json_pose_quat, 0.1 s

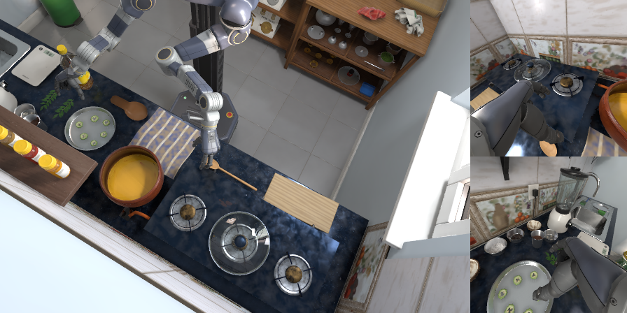R 539 -365 223, 42 9 -90, 22 -98 0, 63, tips 15 -6 124, 15 99 125, 6 44 75, -10 40 67, -21 39 60. L 587 266 252, 29 -29 -91, -71 -70 0, 86, tips 15 4 124, 24 -97 125, 6 -97 126, -10 -40 66, -21 -39 59. Base. Camera 958 484 1386, -35 -7 -93, -37 93 7
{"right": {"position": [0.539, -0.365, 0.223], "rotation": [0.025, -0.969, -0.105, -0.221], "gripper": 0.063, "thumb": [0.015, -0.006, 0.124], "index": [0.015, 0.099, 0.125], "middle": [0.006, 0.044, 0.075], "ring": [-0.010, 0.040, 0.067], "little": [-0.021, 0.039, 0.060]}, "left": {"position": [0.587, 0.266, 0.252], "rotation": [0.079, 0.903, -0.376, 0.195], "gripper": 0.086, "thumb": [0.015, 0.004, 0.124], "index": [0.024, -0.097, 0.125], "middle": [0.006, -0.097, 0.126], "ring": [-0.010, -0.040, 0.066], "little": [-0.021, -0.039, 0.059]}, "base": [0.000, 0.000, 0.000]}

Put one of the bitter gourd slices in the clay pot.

{"right": {"position": [0.565, -0.354, 0.182], "rotation": [0.029, -0.970, -0.121, -0.211], "gripper": 0.044, "thumb": [0.015, 0.007, 0.120], "index": [0.015, 0.084, 0.117], "ring": [-0.010, 0.040, 0.066]}, "left": {"position": [0.588, 0.266, 0.251], "index": [0.024, -0.098, 0.125], "middle": [0.006, -0.098, 0.125]}}
